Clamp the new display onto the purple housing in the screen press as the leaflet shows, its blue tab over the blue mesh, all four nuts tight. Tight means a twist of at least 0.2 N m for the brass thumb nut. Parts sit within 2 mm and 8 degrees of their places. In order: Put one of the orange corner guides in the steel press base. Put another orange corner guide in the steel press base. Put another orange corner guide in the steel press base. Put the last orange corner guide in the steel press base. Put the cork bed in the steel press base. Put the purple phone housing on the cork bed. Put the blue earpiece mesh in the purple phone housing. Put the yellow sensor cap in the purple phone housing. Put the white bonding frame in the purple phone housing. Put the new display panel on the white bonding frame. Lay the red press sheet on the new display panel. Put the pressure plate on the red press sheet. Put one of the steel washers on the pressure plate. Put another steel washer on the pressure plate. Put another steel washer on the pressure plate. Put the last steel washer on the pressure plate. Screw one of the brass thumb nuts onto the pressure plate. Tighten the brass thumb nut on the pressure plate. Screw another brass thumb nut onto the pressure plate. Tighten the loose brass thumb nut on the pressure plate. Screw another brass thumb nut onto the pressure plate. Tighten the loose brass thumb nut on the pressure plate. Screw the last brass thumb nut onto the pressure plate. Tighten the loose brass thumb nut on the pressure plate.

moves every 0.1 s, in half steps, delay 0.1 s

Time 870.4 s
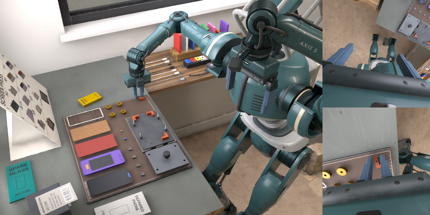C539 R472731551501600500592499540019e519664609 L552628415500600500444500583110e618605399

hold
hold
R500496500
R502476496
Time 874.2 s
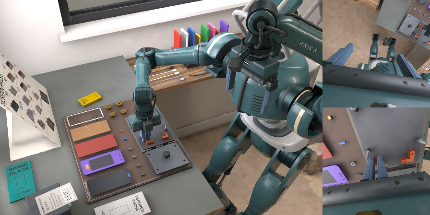C539 R483728479501600500592499540008e482679554 L552628415500600500444499583110e618605399

hold
hold
hold
R500496500
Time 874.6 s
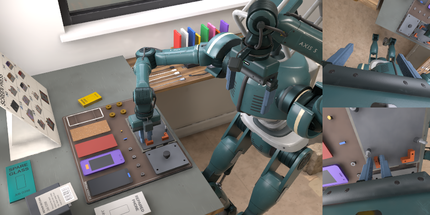C539 R483728479501600500592499540019e483679554 L552628415500600500444499583110e618605399

R500484500
R500478500
R502486500
hold
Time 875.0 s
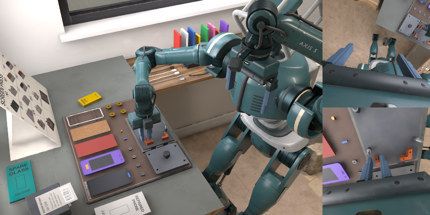C539 R483725479500600500592499540019e482678554 L552628415500600500444499583110e618605399

R500500500
hold
R500492500500500500540
R500472500500500500540
R484462505500510500540
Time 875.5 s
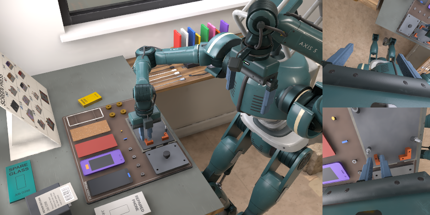C539 R483723479501600501592499540027e482677553 L552628415500600500444500583110e618605399

R445474516500538500540
R412490528500564500540
R396498533500576500535
R394498533500576500500
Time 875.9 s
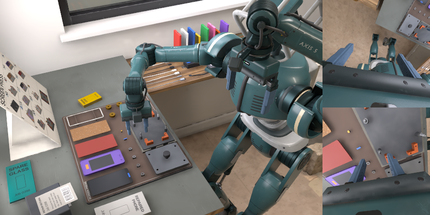C539 R469719483501600501600499507063e482675556 L552628415500600500444500583110e618605399

R394498533500576500500
R394500533500578502500
R394500533500578502500
R394504531500578502500
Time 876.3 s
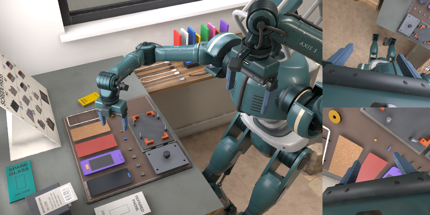C539 R446719490501600500587499451084e482674554 L552628415500600500444499583110e618605399

R394514529502576502500
R408524526502570502500
R443532518500552502500
R471530508500532502500
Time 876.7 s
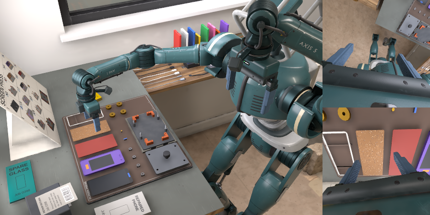C539 R425722496501600501549500413084e481674545 L552628415500600500444500583110e618605399

R490518501
hold
R500500500
hold
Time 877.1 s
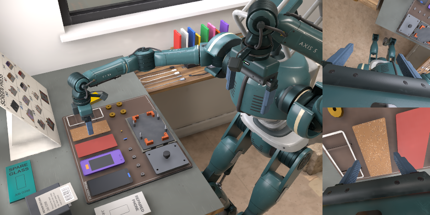C539 R423725497501600501541500409084e481675544 L552628415500600500444499583110e618605399

R498504500500500502500
R498516498
R500526498
R500528498
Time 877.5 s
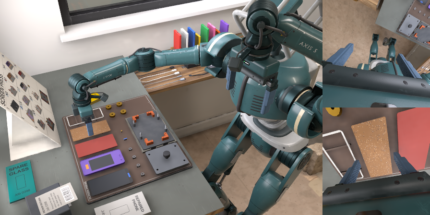C539 R423728496500600501541501409084e481676544 L552628415500600500444499583110e618605399

R500522500
R500512500
hold
hold
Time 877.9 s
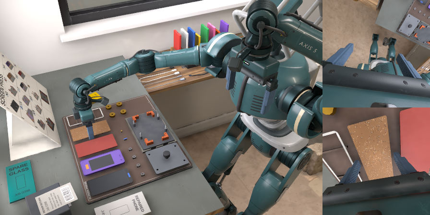C539 R423731496500600501541501409084e481677544 L552628415500600500444499583110e618605399

R500500500500500500485
hold
hold
hold
R500498500
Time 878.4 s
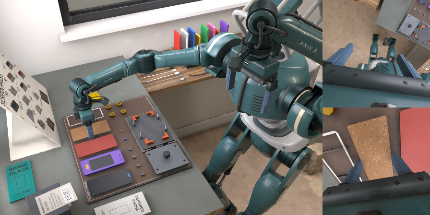C539 R423731496500600501541501409073e481677544 L552628415500600500444499583110e618605399

R502480500500492500500
R508456501500480500500
R538440499500456500500
R576434499500434500500
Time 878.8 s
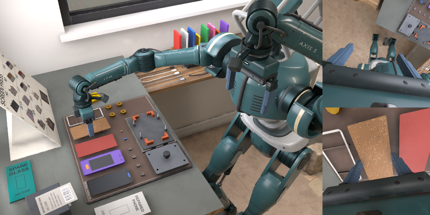C539 R425725496500600501550501414072e481674548 L552628415500600500444499583110e618605399

R604446501500422500500
R620464500500418498500
R628482499502416496500
R632492499502416496500
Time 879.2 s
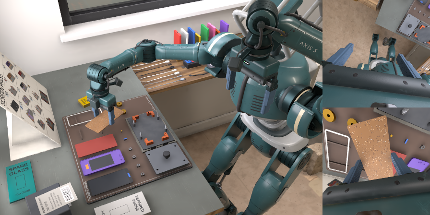C539 R448715496499600500590501457072e484673563 L552628415500600500444499583110e618605399

R632498499500416498500
R632502499500416498500
R616518500500426496500e509502521
R594538498500438496500
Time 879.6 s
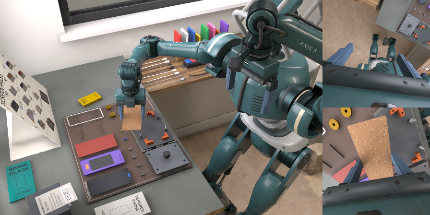C539 R476714496499600500598501518072e486674570 L552628415500600500444499583110e618605399

R560550498500460498500
R524552500
R504536500
hold
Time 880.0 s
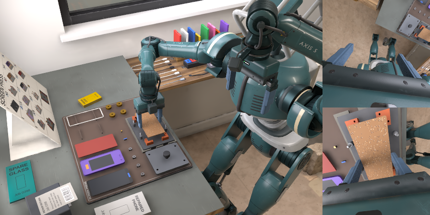C539 R487725497501600500592500540072e487677572 L552628415500600500444500583110e618605399

R500502498
hold
hold
R500504500
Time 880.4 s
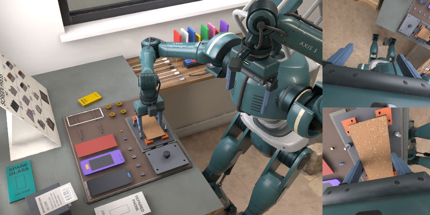C539 R487725496500600500592500540072e487677572 L552628415500600500444499583110e618605399

R500508500
R500510500
R500510500
R500510500
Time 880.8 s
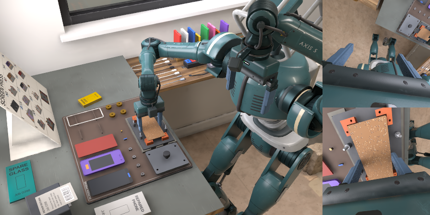C539 R487727496501600500592500540073e488678572 L552628415500600500444499583110e618605399

R500512500
R500512500500498500500
R500510500
R500506500
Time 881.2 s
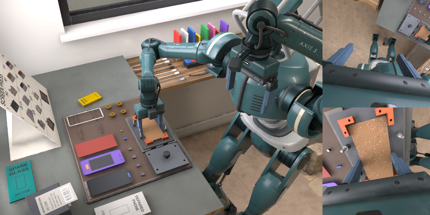C539 R487729496501600500591500541072e488679572 L552628415500600500444499583110e618605399

hold
hold
R500502500500500500512
hold
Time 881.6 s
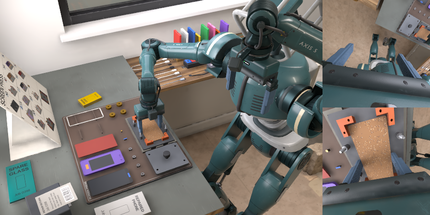C539 R487730496501600500591500541073e488679572 L552628415500600500444499583110e618605399

hold
hold
hold
R500486500498496500500
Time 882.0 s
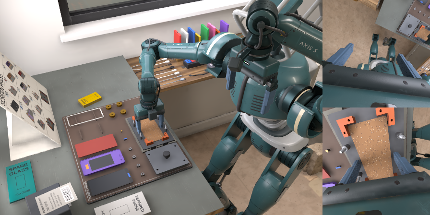C539 R487730496501600500591499541084e488679572 L552628415500600500444499583110e618605399

R498462498498490500500
R483440483500470500500
R459428459502444500500
R438438438502430500500
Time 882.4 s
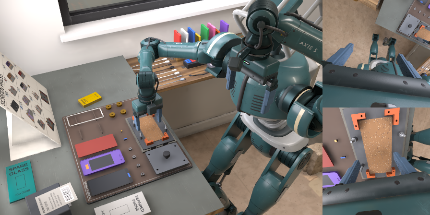C539 R482718492501600500579499561084e485675566 L553628415500600500444500583110e618605399

R427460425500426500500
R419480420500426500500
R415492418500426500500
R417502416500426502500
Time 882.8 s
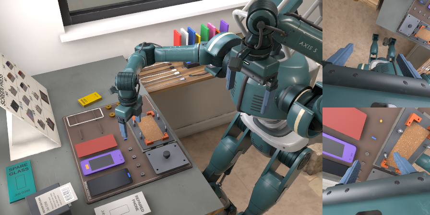C539 R465712475502600501535498594084e481672546 L552628415500600500444500583110e618605399

R417510416498426502500
R421526423498428502500
R427544429500428502500
R445550448500440504500
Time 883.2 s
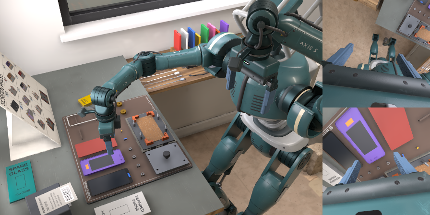C539 R449718458502600501480499598084e483671523 L552628415500600500444500583110e618605399

R470550472500456504500
R487536491500476502500
R494518498
R498506500498498502500
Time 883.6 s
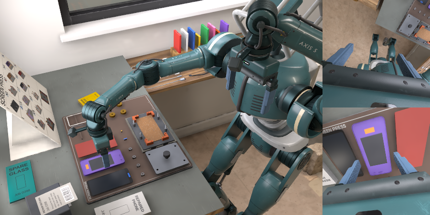C539 R445725454501600502460499592084e485673516 L552628415500600500444500583110e618605399

hold
hold
hold
R498512500
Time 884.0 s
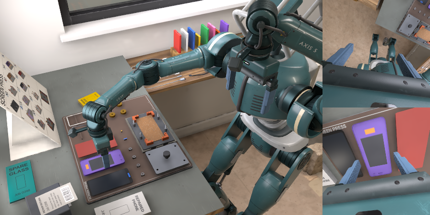C539 R445725454500600501459499591084e485673517 L552628415500600500444499583110e618605399

R498524500
R500528500
R500526500
R500516500
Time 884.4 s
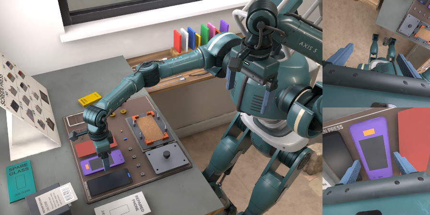C539 R444730454500600501460499591084e485675517 L552628415500600500444499583110e618605399

hold
hold
R500500500500502500484
hold
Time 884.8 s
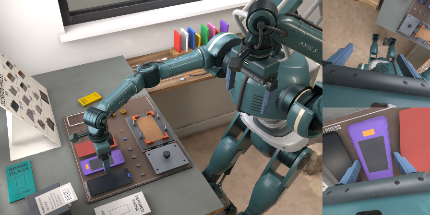C539 R444731454500600501460499592079e485676517 L552628415500600500444499583110e618605399

hold
hold
R500496500
R502478502500508500500
R508456507500522500500
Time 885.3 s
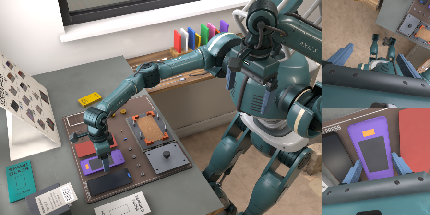C539 R444731454501600501461499592074e485675517 L552628415500600500444499583110e618605399

R528442528500544500500
R551438551500562500500
R568452569500572500500
R577470577500576498500
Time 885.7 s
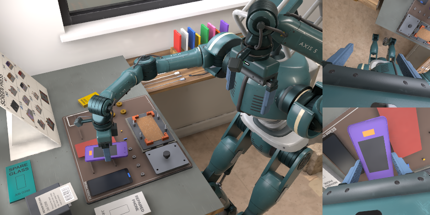C539 R452718462500600501497499600074e481672534 L552628415500600500444499583110e618605399

R583486582500578498500
R583492582500578498500
R583498582500576496500
R581504582500576498500
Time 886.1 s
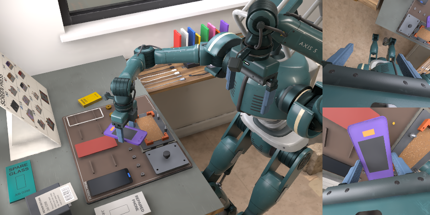C539 R470715479500600500553500585074e482675555 L552628415500600500444499583110e618605399

R579520579502578498500
R573534571500576498500
R547542545500550498500e520508555
R519544519500522498500e511506523
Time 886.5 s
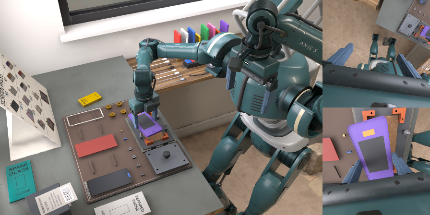C539 R486720495500600500589500545074e487676571 L552628415500600500444499583110e618605399

R504530502
hold
R500500500500500500500
hold
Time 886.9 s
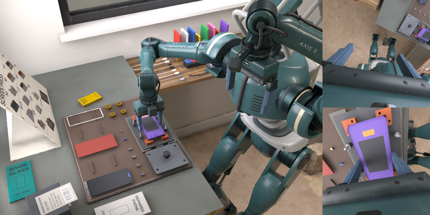C539 R487725496501600500592499540074e487677572 L552628415500600500444499583110e618605399

hold
R500502500
R500506500500502500500
R500508500
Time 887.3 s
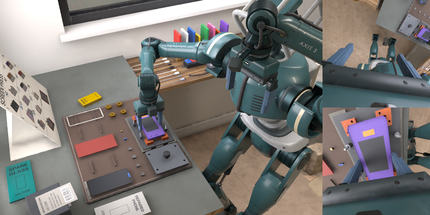C539 R487726497501600500592499540074e487678572 L552628415500600500444499583110e618605399

R500508500
R500508500
R500508500
R500508500
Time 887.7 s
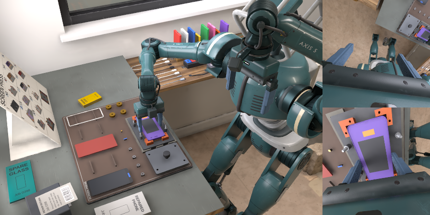C539 R487728497501600500592499539074e488678572 L552628415500600500444500583110e618605399

R500506500
R500504500
hold
hold
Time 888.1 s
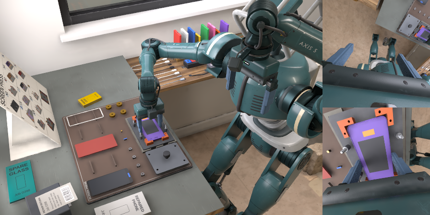C539 R487729497501600500592499539074e488679572 L552628415500600500444499583110e618605399

R500500500500500500511
hold
hold
hold
R500498500
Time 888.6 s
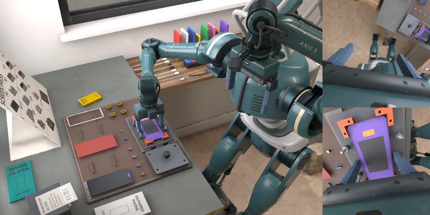C539 R487729497501600500592499539085e488679572 L552628415500600500444499583110e618605399

R500484500
R500470500
R500476500
hold
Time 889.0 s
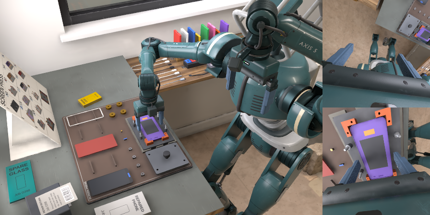C539 R487725497501600500592499539085e487677572 L552628415500600500444499583110e618605399

hold
R500500500
R500498498500500500460
R488492493500500500460
R471484488500498500460
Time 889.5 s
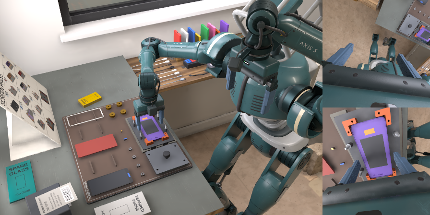C539 R486724496501600500592499539076e487677571 L552628415500600500444499583110e618605399

R445486478500498500460
R422494467500498500460
R410506462500498500463
R414516464
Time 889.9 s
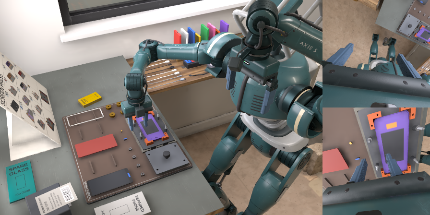C539 R470723489502600500591498541040e484677563 L552628415500600500444500583110e618605399

R439526476500498502500
R467530486
R486520495
hold
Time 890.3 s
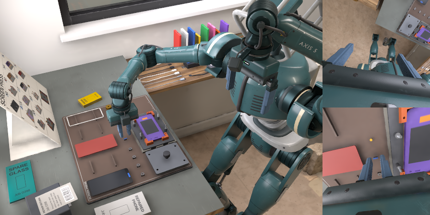C539 R461728486501600500591499542021e483679557 L552628415500600500444500583110e618605399

R500502500
hold
hold
hold
R500506500
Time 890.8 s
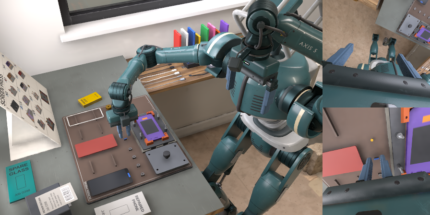C539 R461728486501600500591499542021e483679558 L552628415500600500444499583110e618605399

R500512500
R498516500
R500516500
R500510500
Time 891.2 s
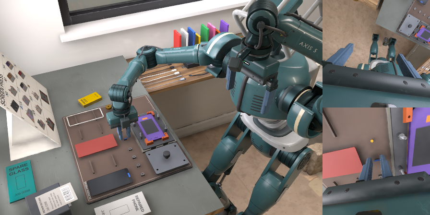C539 R461731486501600500591499542021e483680558 L552628415500600500444499583110e618605399

hold
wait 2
R500500498502500500489
hold
hold
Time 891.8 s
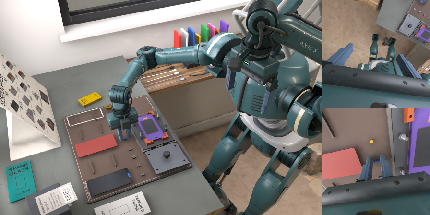C539 R461731485501600501591499542014e483680557 L552628415500600500444500583110e618605399

hold
R500488502
R502468502
R520450499
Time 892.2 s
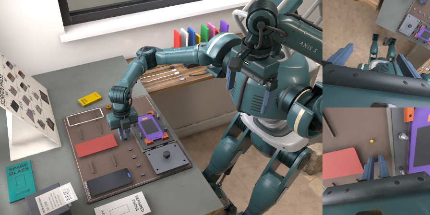C539 R461730486501600501591499542013e483679557 L552628415500600500444500583110e618605399

R548438495
R575444493498502500500
R595466492
R601496493
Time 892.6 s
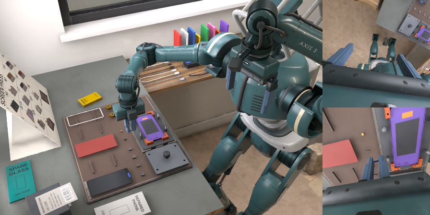C539 R473718485500600500591500541013e483676558 L552628415500600500444499583110e618605399

R597524492e500508496
R575540493500502498500
R538542497
R514534499
